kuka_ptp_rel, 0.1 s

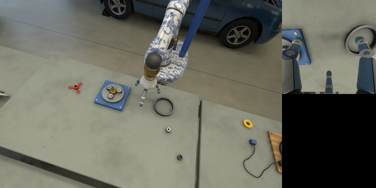R joints -13 15 -18 112 5 54 -66, 458 -23 93, 0 -1 -100, 53 85 -1, 142, tips 0 -82 147, 71 41 147, -71 41 147. Torso joints 510. Base. Camera 937 18 774, -56 -8 -82, -29 95 11

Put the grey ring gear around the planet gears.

PTP_REL {A1 -2.29, A2 0.34, A3 1.18, A4 0.30, A5 -0.22, A6 -0.70, A7 3.55}
